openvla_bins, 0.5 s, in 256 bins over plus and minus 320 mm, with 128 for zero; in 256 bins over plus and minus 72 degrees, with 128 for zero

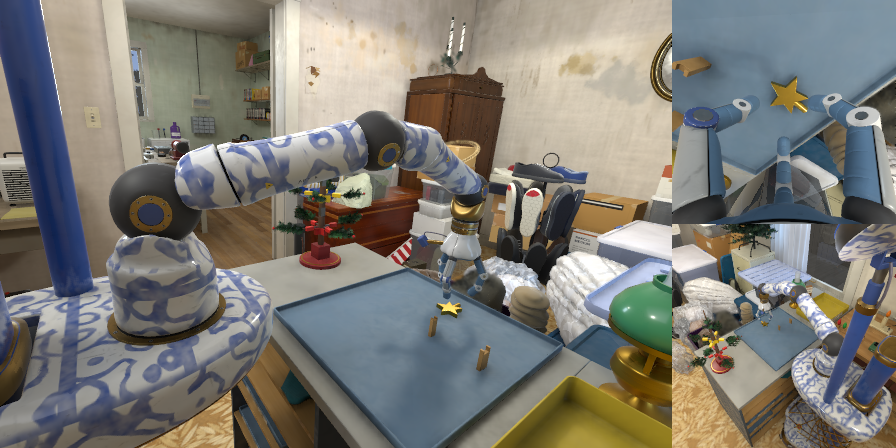R 296 160 821, -4 96 29, 68 -18 71, 63, tips 0 -40 146, 35 19 146, -35 20 146. Base. Camera 456, 5 -95 -29

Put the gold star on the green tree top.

127 140 132 128 127 128 115 128 128 128 128 128 128 128 128 128 128 128 128
